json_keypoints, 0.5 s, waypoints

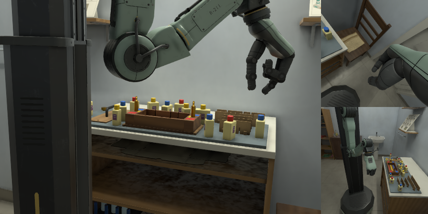R 377 114 231, -25 -1 -97, 97 -2 -25, 7, tips 19 37 149, 21 75 150, 8 52 89, -13 49 80. Base. Camera 113 -706 327, 1 98 -19, 100 0 3
{"arm": {"points": [407.5, 115.2, 346.7, 364.0, 114.4, 234.1, 390.2, 113.9, 227.2], "thumb": [19.5, 37.3, 148.6], "index": [21.2, 74.7, 150.0], "middle": [7.9, 52.3, 89.5], "ring": [-13.3, 48.5, 79.7]}, "base": [0.0, 0.0, 0.000]}

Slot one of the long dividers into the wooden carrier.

{"arm": {"points": [435.8, 319.8, 329.7, 398.1, 309.4, 215.4, 423.8, 316.4, 209.6], "thumb": [19.5, 37.2, 148.6], "index": [21.2, 75.3, 149.7], "middle": [7.9, 52.2, 89.3], "ring": [-14.1, 48.4, 80.0]}, "base": [0.0, 0.0, -0.001]}
